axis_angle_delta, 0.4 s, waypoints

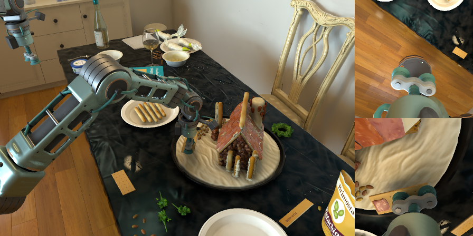R 562 -544 68, -1 -1 -100, -98 -19 1, 0. L 490 -22 357, 3 -8 -100, -43 -90 6, 40. Camera -232 -819 802, 75 30 -58, 35 -94 -2

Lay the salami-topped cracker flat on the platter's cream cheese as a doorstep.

right position: 0.4 -2.7 -2.8; rotation: -0.14 -0.02 -0.99 3.9
left position: 0.0 0.0 0.0
